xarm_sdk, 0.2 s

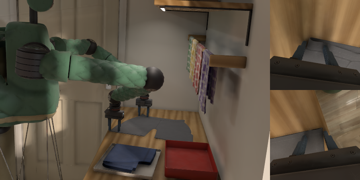R 505 243 814, 1 0 -100, -89 46 -1, 50. L 749 508 815, 1 0 -100, 89 -46 1, 51. Base. Camera 250 -1641 1529, 19 95 -23, 98 -18 5
right.set_servo_cartesian([504.7, 242.7, 814.1, -179.7, 0.0, -117.1])
right.set_gripper_position(386)
left.set_servo_cartesian([749.1, 507.9, 814.8, 179.6, -0.2, 62.9])
left.set_gripper_position(393)
base.move(0.0, 0.0, 0.0)

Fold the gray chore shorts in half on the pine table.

right.set_servo_cartesian([506.6, 241.7, 811.8, -179.8, 0.4, -117.1])
right.set_gripper_position(348)
left.set_servo_cartesian([750.3, 507.2, 811.9, 180.0, 0.0, 62.9])
left.set_gripper_position(346)
base.move(0.2, 0.2, 0.0)
